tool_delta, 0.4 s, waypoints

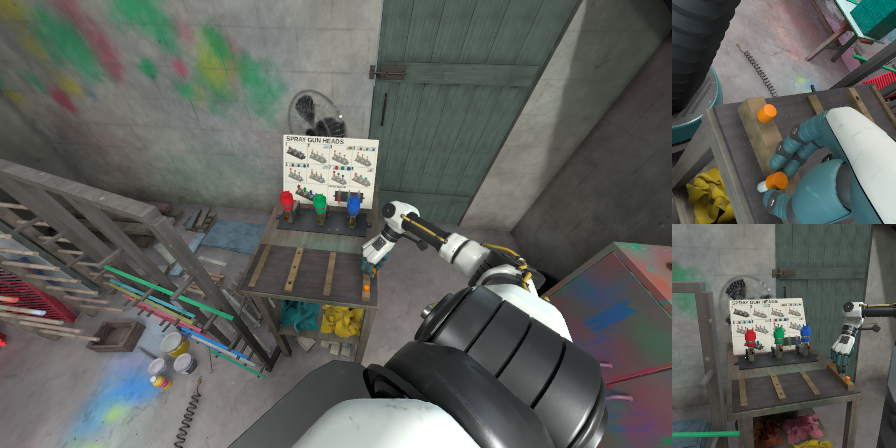R 132 685 448, 0 100 0, -85 0 -53, 18, tips 15 30 125, 23 63 125, 6 63 125, -10 40 67, -21 39 59. Base. Head -40 45. Camera 1538, 0 71 70, 100 0 0

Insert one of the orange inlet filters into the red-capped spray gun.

R498499500500500501497t500503500i500498500m500498500r500500500l500500499 B500500500
